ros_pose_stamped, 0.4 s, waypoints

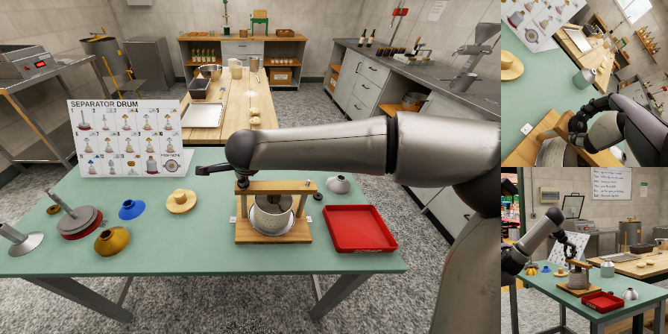R 482 48 184, -1 0 -100, 100 2 -1, 25, tips 13 19 104, 20 57 106, 6 57 105, -8 34 51. Base. Camera 128 11 554, 75 4 -67, 5 -100 0
pose: {position: {x: 0.4820, y: 0.0476, z: 0.1840}, orientation: {x: -0.702, y: -0.713, z: 0.001, w: 0.004}}
gripper: {position: 0.0255}
thumb: {thumb_x: 0.0132, thumb_y: 0.0192, thumb_z: 0.1045}
index: {index_x: 0.0203, index_y: 0.0572, index_z: 0.1057}
middle: {middle_x: 0.0062, middle_y: 0.0575, middle_z: 0.1053}
ring: {ring_x: -0.0084, ring_y: 0.0337, ring_z: 0.0511}
base: {forward: 0.0000, left: 0.0000, turn_left: 0.000}

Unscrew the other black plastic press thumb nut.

pose: {position: {x: 0.4816, y: 0.0475, z: 0.1861}, orientation: {x: -0.421, y: -0.907, z: -0.002, w: 0.001}}
gripper: {position: 0.0102}
thumb: {thumb_x: 0.0166, thumb_y: 0.0534, thumb_z: 0.0903}
index: {index_x: 0.0173, index_y: 0.0375, index_z: 0.0990}
middle: {middle_x: 0.0049, middle_y: 0.0398, middle_z: 0.0980}
ring: {ring_x: -0.0084, ring_y: 0.0336, ring_z: 0.0496}
